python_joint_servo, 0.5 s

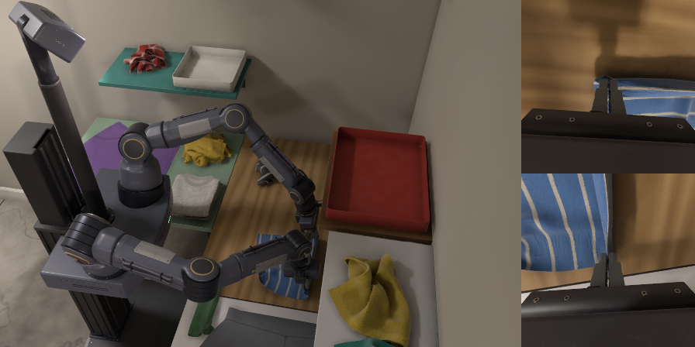R joints 12 90 57 53 -88 68 -45, 653 -51 802, 14 6 -99, 99 -5 14, 2. L joints 7 73 16 61 -53 42 28, 666 157 803, 24 -1 -97, -6 -100 0, 2. Torso joints 568. Base. Camera 681 -927 2154, -13 70 -70, 99 16 -2
right.servo_j([0.207, 1.572, 0.997, 0.919, -1.540, 1.195, -0.787])
right.gripper.move(0.002)
left.servo_j([0.127, 1.267, 0.274, 1.073, -0.919, 0.736, 0.497])
left.gripper.move(0.002)
torso.move(0.568)
base.move(0.000, 0.000, 0.000)

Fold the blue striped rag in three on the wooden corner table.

right.servo_j([0.217, 1.538, 0.984, 0.990, -1.554, 1.195, -0.729])
right.gripper.move(0.004)
left.servo_j([0.126, 1.226, 0.269, 1.133, -0.939, 0.719, 0.533])
left.gripper.move(0.004)
torso.move(0.567)
